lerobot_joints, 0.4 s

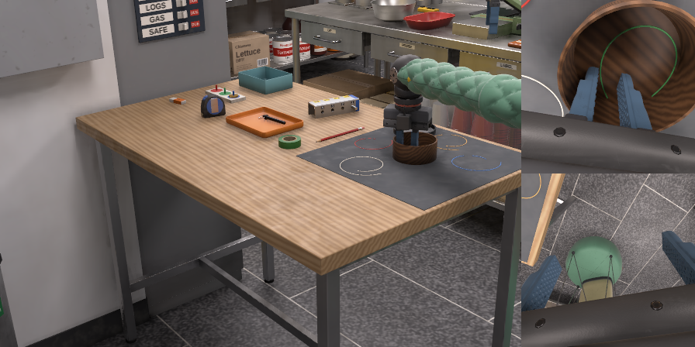R joints 128 56 -105 110 -65 99 -126, 668 -292 272, 0 0 -100, 0 -100 0, 110. L joints 98 26 -98 84 98 -86 -46, 876 41 16, -1 0 -100, -97 23 1, 22. Torso joints 508. Camera 842 1738 676, 22 -90 -39, -97 -22 -5
{"right_j1.pos": 128.1, "right_j2.pos": 55.6, "right_j3.pos": -104.7, "right_j4.pos": 110.4, "right_j5.pos": -64.7, "right_j6.pos": 98.5, "right_j7.pos": -126.0, "right_grip.pos": 100, "left_j1.pos": 98.3, "left_j2.pos": 25.6, "left_j3.pos": -98.5, "left_j4.pos": 83.9, "left_j5.pos": 98.1, "left_j6.pos": -85.8, "left_j7.pos": -45.8, "left_grip.pos": 20, "t1.pos": 507.8}

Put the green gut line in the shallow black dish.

{"right_j1.pos": 128.1, "right_j2.pos": 55.6, "right_j3.pos": -104.7, "right_j4.pos": 110.4, "right_j5.pos": -64.7, "right_j6.pos": 98.6, "right_j7.pos": -125.9, "right_grip.pos": 100, "left_j1.pos": 98.0, "left_j2.pos": 24.9, "left_j3.pos": -98.3, "left_j4.pos": 82.3, "left_j5.pos": 98.2, "left_j6.pos": -85.8, "left_j7.pos": -42.7, "left_grip.pos": 0, "t1.pos": 507.6}
